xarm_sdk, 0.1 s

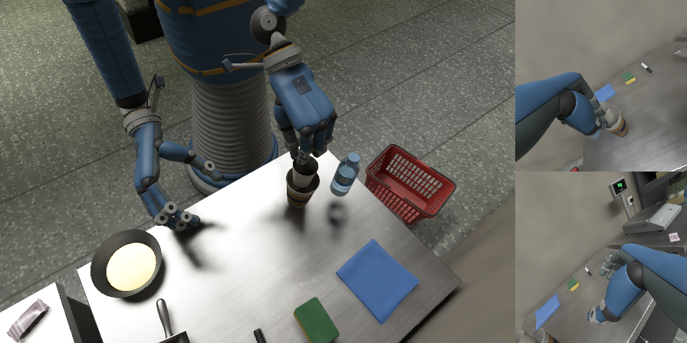R 647 -454 138, 71 49 -50, 57 -82 0, 105, tips 27 9 198, 37 140 200, 7 140 199, -22 141 194. L 697 -195 168, 19 0 -98, -98 0 -19, 0, tips 26 -62 198, 30 -88 200, 11 -70 116, -19 -65 103. Camera 1017 -562 797, -45 33 -83, 57 82 2
right.set_servo_cartesian([647.1, -454.1, 138.2, -179.6, -60.2, 34.1])
right.set_gripper_position(579)
right.move_thumb(26.8, 9.3, 198.3)
right.move_index(37.2, 139.7, 199.7)
right.move_middle(6.8, 139.9, 199.4)
right.move_ring(-21.7, 141.1, 193.9)
left.set_servo_cartesian([696.5, -194.8, 167.8, -168.9, 0.1, -90.1])
left.set_gripper_position(0)
left.move_thumb(26.5, -61.5, 198.0)
left.move_index(30.0, -87.7, 200.3)
left.move_middle(10.8, -70.3, 115.9)
left.move_ring(-18.7, -64.6, 102.8)

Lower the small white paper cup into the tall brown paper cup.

right.set_servo_cartesian([646.9, -454.1, 138.3, -179.6, -60.3, 34.1])
right.set_gripper_position(580)
right.move_thumb(26.8, 9.1, 198.3)
right.move_index(37.2, 139.9, 199.7)
right.move_middle(6.8, 140.1, 199.4)
right.move_ring(-21.7, 141.3, 193.9)
left.set_servo_cartesian([690.9, -194.6, 146.5, -168.9, -0.2, -90.2])
left.move_thumb(26.6, -63.0, 197.5)
left.move_index(30.2, -86.0, 199.8)
left.move_middle(10.8, -70.2, 116.1)
left.move_ring(-18.7, -64.6, 102.7)
